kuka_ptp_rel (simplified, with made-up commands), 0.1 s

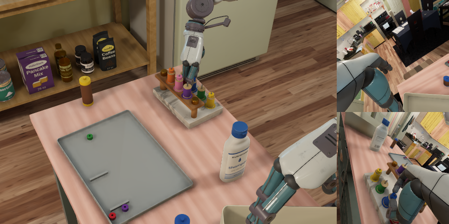R joints 87 105 -101 109 129 -36 -69, 421 -574 948, 6 5 -100, 71 70 8, 10, tips 24 35 133, 26 76 136, 9 55 82. L joints 105 46 -63 112 66 -97 58, 687 158 1330, 0 0 -100, -100 0 0, 119, tips 22 14 152, 30 -130 154, 6 -130 154. Torso joints 533. Base. Camera 1052 411 1886, -35 -64 -68, -88 47 2

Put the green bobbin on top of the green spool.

R: GRIP(18.9)
R: SET_middle({middle_x 0.0, middle_y 0.0, middle_z 2.3})
